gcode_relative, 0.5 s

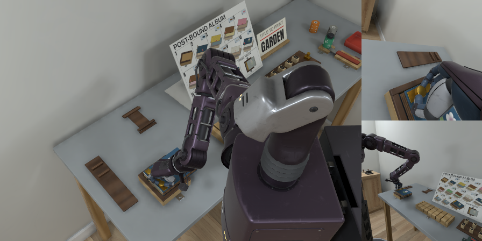R 267 -289 861, 0 0 -100, 96 -29 0, 8, tips 14 24 91, 15 52 92, 5 37 53, -8 36 47, -19 35 43. Base. Camera 214 313 1895, -1 -64 -77, -100 2 0

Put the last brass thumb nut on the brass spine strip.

G91 G1 X1.0 Y0.7 Z0.5 A-0.1 B-0.1 C21.2 S18.2
M100 (thumb) -1.7 -11.0 2.4
M100 (index) -2.2 13.9 2.1
M100 (middle) 0.0 -0.5 3.3
M100 (ring) 0.1 0.4 1.5
M100 (little) -0.2 -0.5 2.0
